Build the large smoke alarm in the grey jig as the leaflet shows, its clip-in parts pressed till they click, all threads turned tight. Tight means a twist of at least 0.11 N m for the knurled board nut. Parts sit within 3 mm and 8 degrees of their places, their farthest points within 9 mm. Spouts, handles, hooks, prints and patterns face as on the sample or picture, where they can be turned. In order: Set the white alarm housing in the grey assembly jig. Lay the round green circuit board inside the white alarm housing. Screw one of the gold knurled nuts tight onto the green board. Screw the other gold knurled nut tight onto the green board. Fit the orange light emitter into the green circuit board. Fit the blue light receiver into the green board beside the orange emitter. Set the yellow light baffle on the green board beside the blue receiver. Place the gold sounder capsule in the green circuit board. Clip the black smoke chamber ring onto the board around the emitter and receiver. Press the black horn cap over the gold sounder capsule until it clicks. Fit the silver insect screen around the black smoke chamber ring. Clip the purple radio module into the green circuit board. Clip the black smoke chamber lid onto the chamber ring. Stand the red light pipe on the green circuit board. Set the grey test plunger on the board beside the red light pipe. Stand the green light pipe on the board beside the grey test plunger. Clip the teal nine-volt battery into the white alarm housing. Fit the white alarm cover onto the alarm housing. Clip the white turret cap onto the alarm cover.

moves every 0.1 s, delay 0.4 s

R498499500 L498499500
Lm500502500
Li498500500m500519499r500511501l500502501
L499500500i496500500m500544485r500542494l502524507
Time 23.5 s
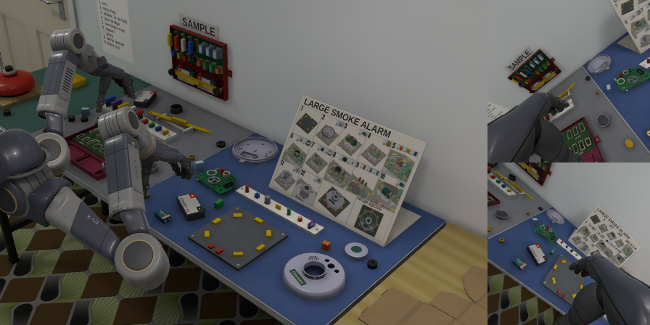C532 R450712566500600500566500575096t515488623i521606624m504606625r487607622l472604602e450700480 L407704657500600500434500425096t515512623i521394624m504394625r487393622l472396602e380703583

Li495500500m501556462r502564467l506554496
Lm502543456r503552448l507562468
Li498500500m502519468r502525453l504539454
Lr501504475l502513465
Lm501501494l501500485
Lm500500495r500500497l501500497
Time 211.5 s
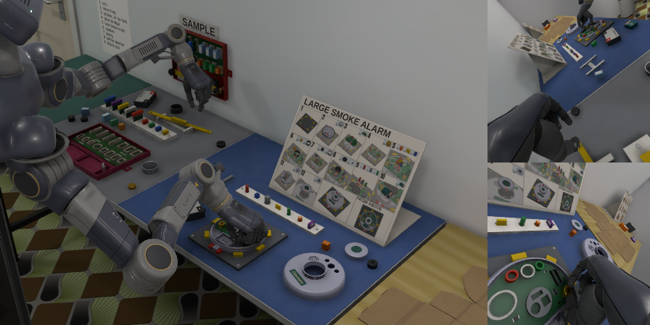C532 R501763572504600499597496478003t511534606i519560608m507545562r490543556l478542551e450722502 L458739718500600500430500571012t515472624i515435625m507456574r490460566l479461559e381707699

R500502501500513500500
R500502501500510499500
R500502501500505499500
Ri504479485
hold
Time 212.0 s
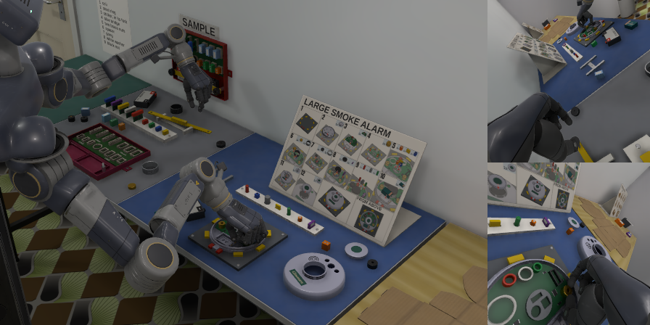C532 R501763571504600499596496472003t511534606i519559608m507545562r490543556l478542551e450723504 L458739718500600500430500571012t515472624i515435625m507456574r490460566l479461559e381707699

Rt510519488i503483490
Rt504507497i501494497
Rt500499500i500501500
Rt500497500i500502500
Rt500496500i500504500
Rt500495501i500504500
Rt500497500
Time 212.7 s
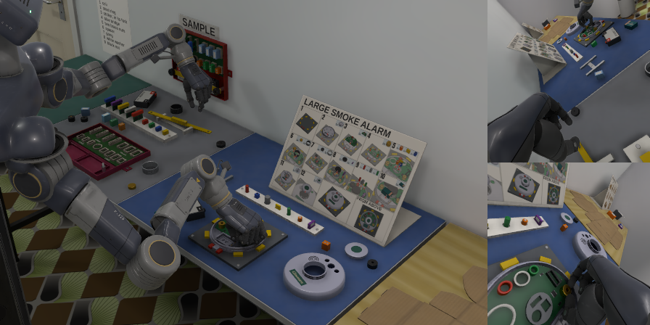C532 R500763571504600498593496463003t512534606i519559607m507545562r490543556l478542551e451723507 L458739718500600500430500571012t515472624i515435625m507456574r490460566l479461559e381707699

Ri500503501
R499498498
R500492498e504495500
R502485500500499500500e507491500
R509479507500495500500t503500500i499500500m500499505r500498504l500499501e510487504
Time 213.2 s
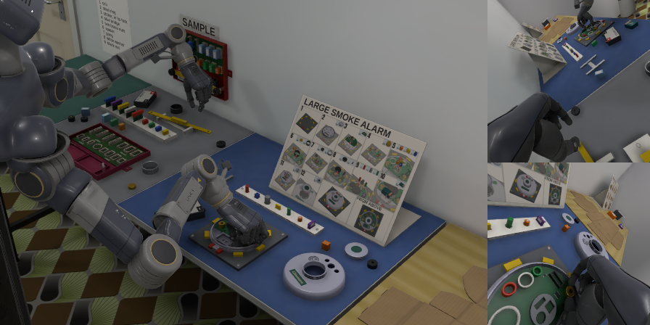C532 R501764572504600498593495463010t512529607i519563607m507545562r490543556l478542551e451724508 L458739719500600500430500571012t515472624i515435625m507456574r490460566l479461559e381707699

R518477514500490500500t506503500i499498500m500499512r500497510l501497508e513483507
R527484520500485500500t506503499i500497499m500499510l501498508e513483509
R532492524500482500500t503502500i500498500m499500507e512485511
R533496525501482500500t501503498i500496498m499500501r500500501e511486512
R534498525501482500500t500500501i500500501m500500501r500500501
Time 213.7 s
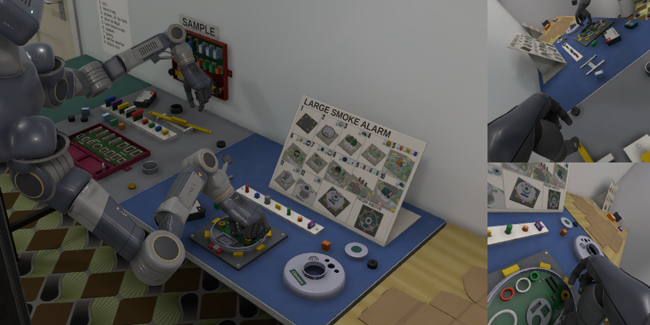C532 R502758573504600498594495466011t512529606i518565608m507545563r490543556l478541551e454720508 L459739718500600500430500571012t515472624i515435625m507456574r490460566l479461559e381707699

R534500525501481499500t500502499i500497499m500500499r500500499
R533501525501481499500t500499501i500501501m500500501r500500501
R532505524501482499500
R529508521500484499500
R520512514500489499500
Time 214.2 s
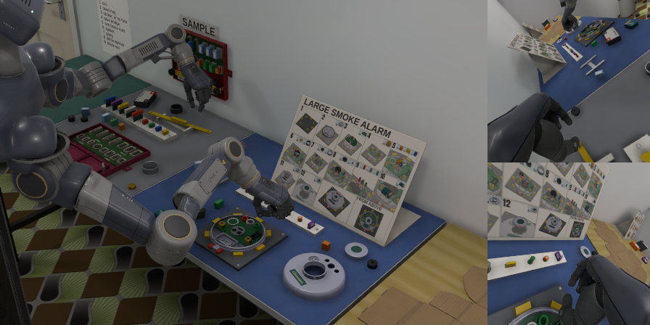C532 R520753586504600499600496497005t518533605i518561607m506543573r490540565l479539559e460712514 L459739718500600500430500571012t515472624i515435625m507456574r490460566l479461559e381707699

R510513506501495499500e501499510
R503509501501498500500
hold
hold
hold
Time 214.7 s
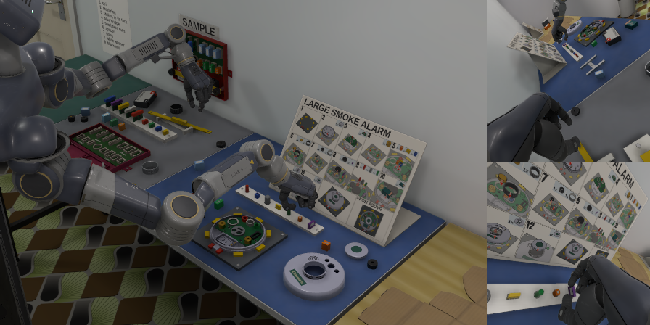C532 R536757599504600500596496526006t518532606i518562608m506543574r490540566l479539559e463708525 L459739719500600500430500571012t515472624i515435625m507456574r490460566l479461559e381707699

hold
hold
R498499499
R498498499
hold
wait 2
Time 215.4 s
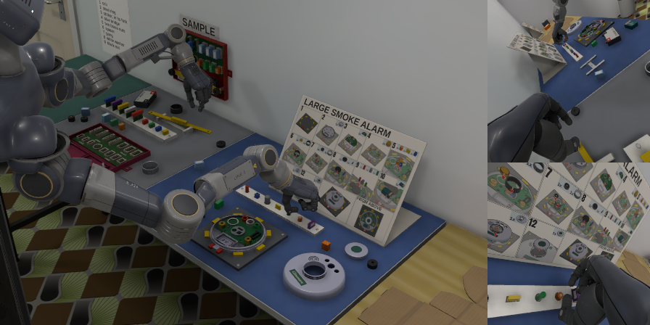C532 R537759599504600501596496528006t518532606i518562608m506543574r490540566l479539559e463708526 L459739718500600500430500571012t515472624i515435625m507456574r490460566l479461559e381707699

R500505498
R500510498
R499513499
R499512499500500499500
R499511499
R499509499
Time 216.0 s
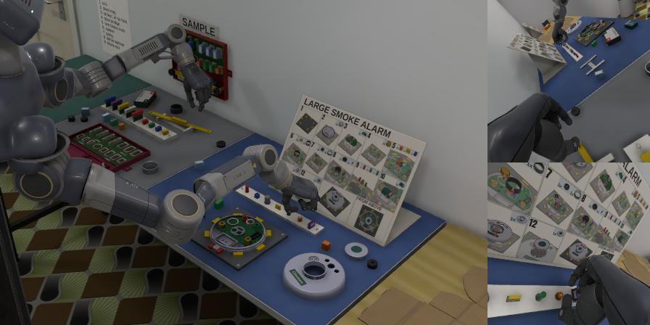C532 R536760599504600501596496528006t518532606i518562608m506543574r490540566l479539559e463708526 L458739718500600500430500571012t515472624i515435625m507456574r490460566l479461559e381707699

R499505499
R499502499
hold
Rt500504500i500496500
Rt500505500i500495500
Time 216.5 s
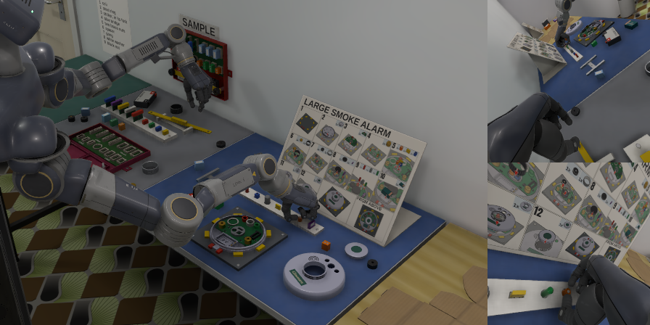C532 R537766599505600501596495528006t518532606i518562608m506543574r490540566l479539559e462711527 L458739718500600500430500571012t515472624i515435625m507456574r490460566l479461559e381707699

Ri500495500
Rt500499500
Rt500499499i500498498r500500499
Rt501502497i501496497m500500497r500500497l500500498
R499498499t501506497i501495497
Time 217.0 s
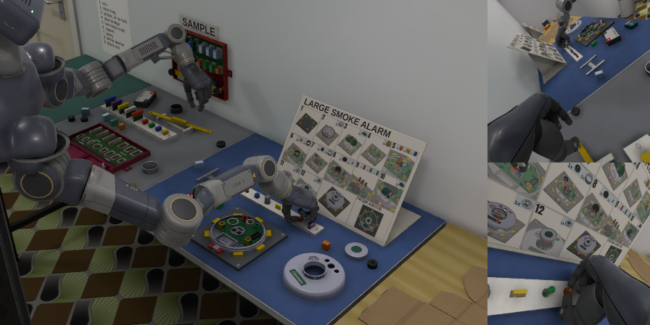C532 R537767599505600501596495528002t518534606i518560608m506543574r490540566l479539559e462711527 L458739718500600500430500571012t515472624i515435625m507456574r490460566l479461559e381707699

R499496499m500500497r500500497l501500497
R499493499i501495498m500500497r500500497
R499491499m500500497r500500497l501501498
R499491499t500506498m500500497r500500497l500500498
Rm500500497r500500497l500500498
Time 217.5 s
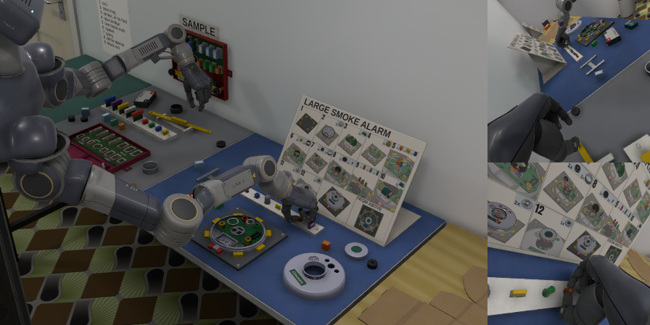C532 R537767599505600501596495528001t518534605i519557607m506543572r490540564l479539558e462711527 L459739718500600500430500571012t515472624i515435625m507456574r490460566l479461559e381707699

hold
Ri501494498m500500497r500501497l500501498
hold
R499498498m500500497l500501498
R499492498
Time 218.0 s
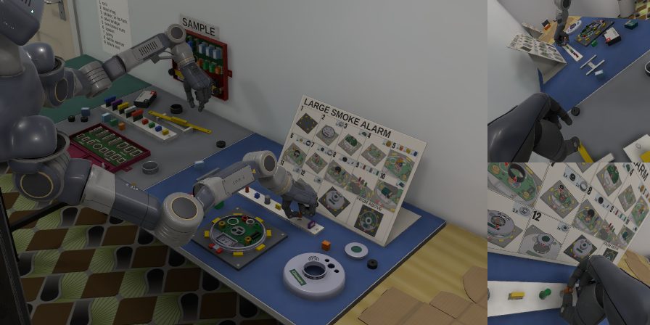C532 R536763599505600501596495528000t518535606i519557607m506543568r490540560l479540555e462710526 L458739718500600500430500571012t515472624i515435625m507456574r490460566l479461559e381707699

R498485498t501506497m500501498r499501499l500501499
R491479496
R482477493e501494484
R468482488m500501500r500502499l500500499e497500474
R457489483e492508469
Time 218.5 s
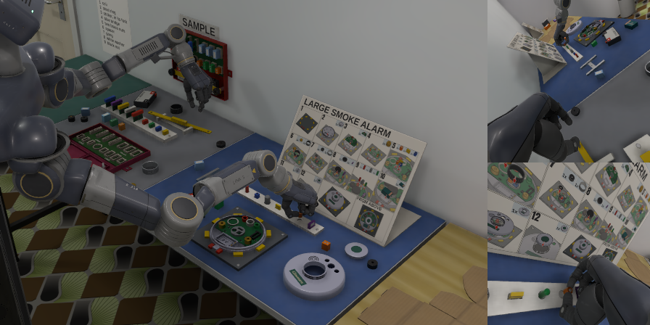C532 R537762599505600501596495528000t517535606i519557608m506543564r491541557l479541552e462710526 L459739718500600500430500571012t515472624i515435625m507456574r490460566l479461559e381707699

R451495481500500500500e488513469
R450499482e486514471
R450502482500500500500e484515474
R452503482e483515477
R456508483e482515480
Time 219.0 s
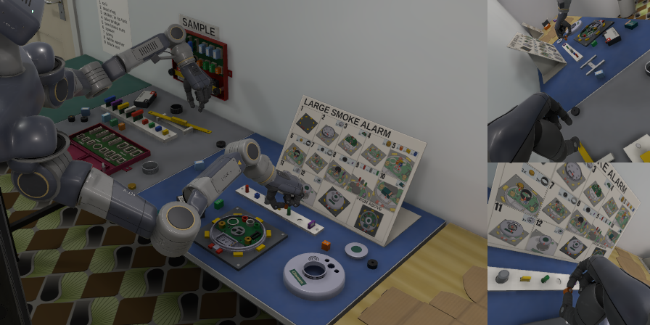C532 R524753595505600501596495528001t518535606i519557608m506545563r490543556l478542551e461710515 L458739718500600500430500571012t515472624i515435625m507456574r490460566l479461559e381707699

R463514486e483515484
R477516491500500500500e487512491
R490515496
R497509499
R499503499
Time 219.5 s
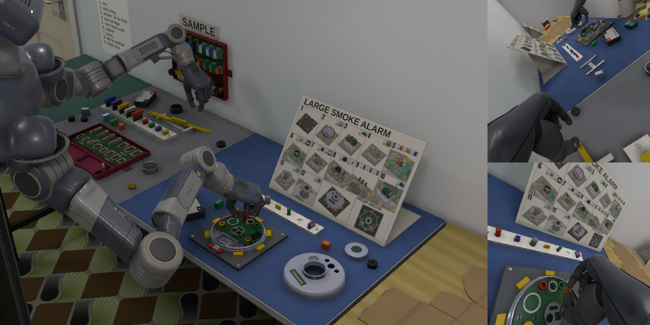C532 R498754585507600502596493528001t518535606i519557608m506545563r490543556l478541551e452718500 L458739718500600500430500571012t515472624i515435625m507456574r490460566l479461559e381707699

hold
hold
R499503499
R499506500499500500500
R499507500
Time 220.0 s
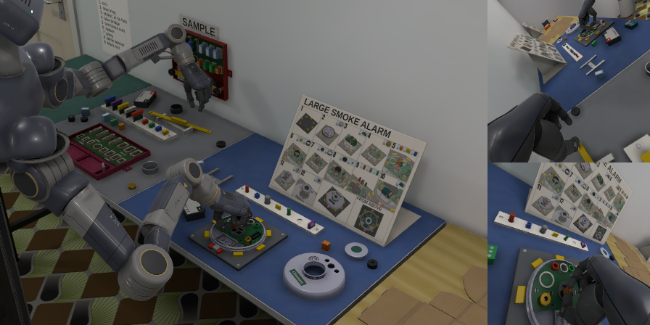C532 R492760583507600502596493528001t518535606i519557608m506545563r490543556l478541551e447722498 L459739718500600500430500571012t515472624i515435625m507456574r490460566l479461559e381707699

R499506499
hold
R499502499
hold
hold
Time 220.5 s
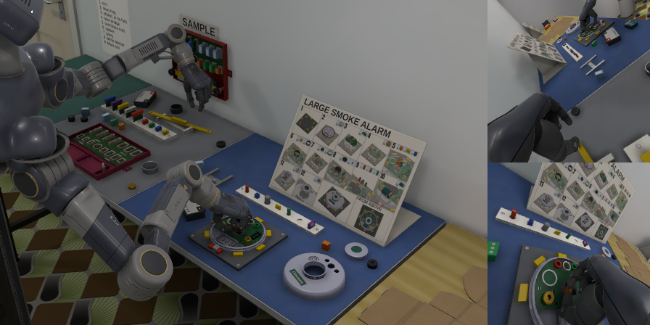C532 R492762583506600501596494528001t518535606i519557608m506545563r490543556l478541551e447723498 L459739718500600500430500571012t515472624i515435625m507456574r490460566l479461559e381707699

Rt501504498i500496498
R499500499t500501499i500498499
Rt500499500i500501500
Rt500498500i500502500
Rt500497501i500503500
hold
R500499499t500499500
R500496499t500501500
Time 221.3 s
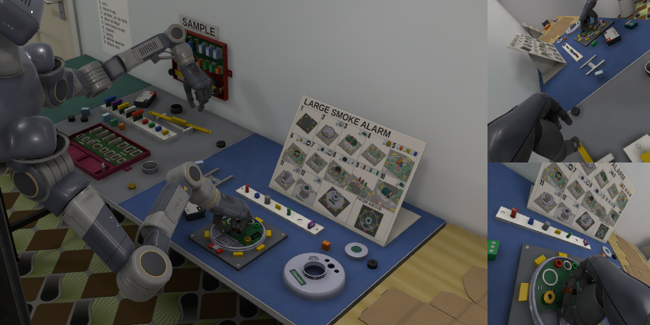C532 R492763583506600501596494528002t518535606i518558608m506545563r490543556l478541551e447724498 L459739718500600500430500571012t515472624i515435625m507456574r490460566l479461559e381707699

R500493499500500501500i500501500m500500501r500499501l500500501
R499492499500500503500m500499505r500498504l500499503
R500493499t500499500m500500506l501497504
R500496499501500501500t500499500m500500506r500498506l501498505
Rm500500506r500500504l501499503
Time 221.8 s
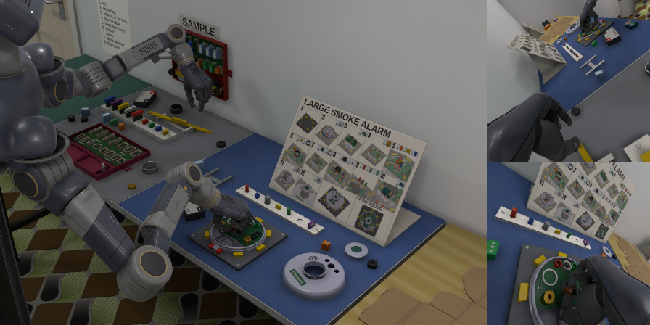C532 R492762583506600501596494528006t517532606i518561608m506545563r490543556l478541551e447723498 L458739718500600500430500571012t515472624i515435625m507456574r490460566l479461559e381707699

Rm500499505r500500504
Rt500504500i500496500m500499504r500500504l500500504
Rt500505500i500495500
Ri500495500
Ri500495500
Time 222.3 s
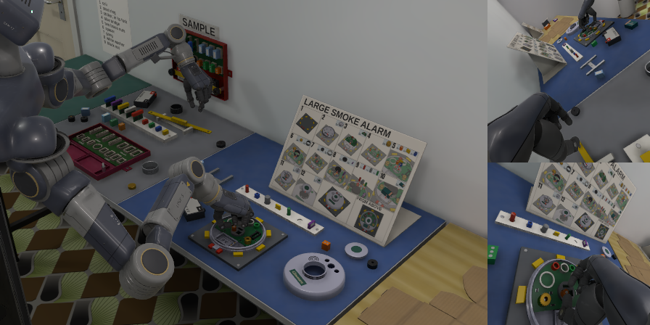C532 R492760583503600501596496528006t517532606i518562608m506545570r490541562l479539556e448722498 L459739718500600500430500571012t515472624i515435625m507456574r490460566l479461559e381707699

Ri501495500
Rt500501500i501495499
Rt500502500
Rt500503500
Rt500504500i500499500
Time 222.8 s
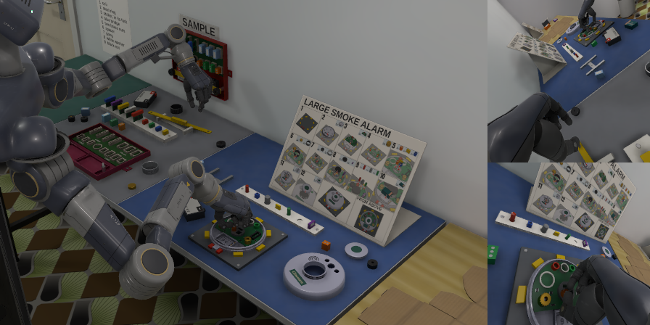C532 R492760583503600501596496528000t518537606i518556608m506543574r490541566l478539560e448722498 L458739718500600500430500571012t515472624i515435625m507456574r490460566l479461559e381707699

R499501499t500504500
R499504499t500501499
R499506499t500501499i500497499m500500498r500500498l501500498
R499507498t501503497i501495497m500500497r500500497
R500508498t501506497i501493497m500500497l501500497
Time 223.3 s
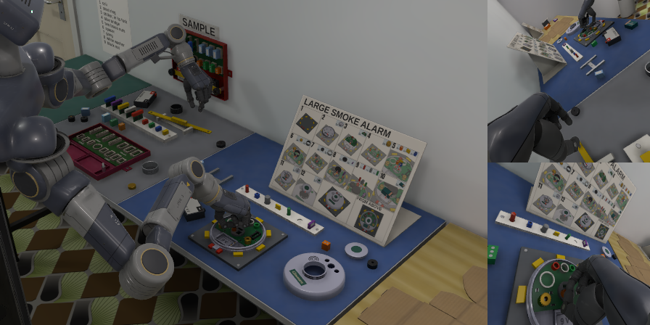C532 R492760583503600501596496528000t517540607i519552608m506543574r490541566l478539560e448722498 L458739718500600500430500571012t515472624i515435625m507456574r490460566l479461559e381707699

R500510499499500501500m500500497r500500497l501500497e501500500
R499511499m500500497r500500497
R499513498i501495498m500500497l501500498
Rm500500497r500500497l500500498
Rt501506499i501495499m500500497l500500498
